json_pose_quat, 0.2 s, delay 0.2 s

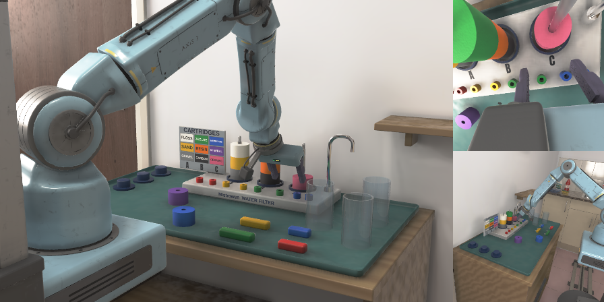R 685 -66 81, 51 0 -86, 0 -100 0, 61. Base. Camera -558 -664 445, 84 50 -22, 51 -86 0
{"arm": {"position": [0.685, -0.066, 0.081], "rotation": [0.001, -0.964, -0.001, -0.265], "gripper": 0.061}, "base": [0.000, 0.000, 0.000]}

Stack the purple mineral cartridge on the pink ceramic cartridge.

{"arm": {"position": [0.630, 0.008, 0.086], "rotation": [0.002, -0.965, 0.000, -0.262]}}
